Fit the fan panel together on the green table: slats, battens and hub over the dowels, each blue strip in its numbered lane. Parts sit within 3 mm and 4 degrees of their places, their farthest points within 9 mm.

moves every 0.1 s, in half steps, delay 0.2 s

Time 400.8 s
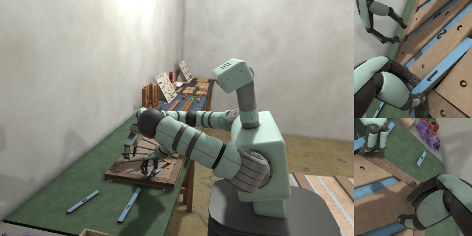C519 R450644520500600500447500415026t513520605i517559606m503558605e527609570 L475651492488598481587501450013t513474604i518449605m503448605e486566428

L521502528506500497500
L518502524506500497500
L514500517
L511500509504500498500
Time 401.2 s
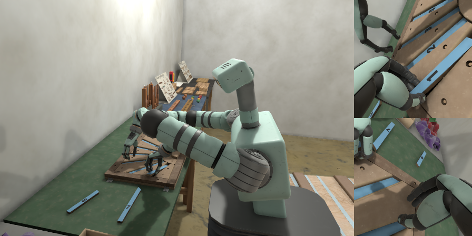C519 R450644521500600500447500415026t513520605i517559606m503558605e527609570 L480651500490598485587501450013t513474604i518449605m503448605e488568433

L506500503
hold
hold
hold
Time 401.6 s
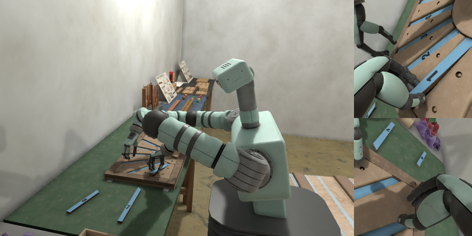C519 R450644520500600500448500415026t513520605i517559606m503558605e527609570 L482652503491599488587501450013t512474604i517449605m503448605e488569435

L502496498
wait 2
L502498498
Lt501492498i500506498m500502499
Lt500499500i500501500m500501500
Lt500501500i500499500m500499500
